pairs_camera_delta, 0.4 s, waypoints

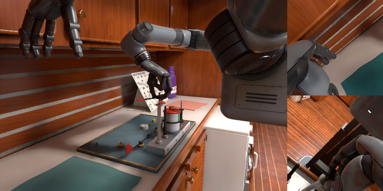R 60 -1 776, 0 98 19, 93 7 -37, 19, tips 17 27 123, 25 64 124, 6 62 124, -14 43 57. L -182 -93 436, 0 98 20, 87 10 -49, 96, tips 17 13 122, 29 -106 123, 6 -107 125, -18 -107 121. Base. Camera 390, -1 -98 -20

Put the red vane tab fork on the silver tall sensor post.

R: position x=+0 y=+10 z=+2 grip=-15 thumb thumb_x=+1 thumb_y=+15 thumb_z=-4 index index_x=-1 index_y=-7 index_z=-2 middle middle_x=+0 middle_y=-9 middle_z=-4 ring ring_x=+0 ring_y=+0 ring_z=+0 | L: position x=+0 y=+0 z=+0 | base forward=+0 left=+0 turn_left=+0.0
